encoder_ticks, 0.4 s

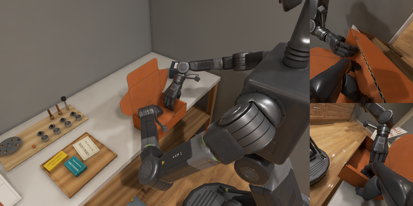R joints 52 32 -66 73 94 -65 -65, 469 -119 851, -2 0 -100, -3 100 0, 26, tips 16 29 123, 21 70 125, 4 70 125, -12 77 122, -28 68 109. L joints 36 25 -54 85 57 -46 -58, 499 35 835, 45 -2 -89, -3 100 -4, 90, tips 10 6 124, 18 -99 125, 4 -98 126, -12 -99 121, -28 -99 105. Torso joints 381. Base. Camera -68 613 1639, 53 -56 -64, -75 -66 -5
2643,2417,1299,2877,3118,1308,1304,26,16,29,123,21,70,125,4,70,125,-12,77,122,-28,68,109,2454,2330,1437,3019,2695,1525,1383,90,10,6,124,18,-99,125,4,-98,126,-12,-99,121,-28,-99,105,381,0,0,2048

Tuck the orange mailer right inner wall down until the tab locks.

2634,2426,1311,2894,3114,1336,1323,9,16,39,121,21,62,124,4,65,124,-12,73,121,-28,66,109,2451,2324,1431,2991,2703,1532,1363,74,15,-3,126,21,-95,127,4,-97,126,-12,-99,121,-28,-99,105,381,0,0,2048
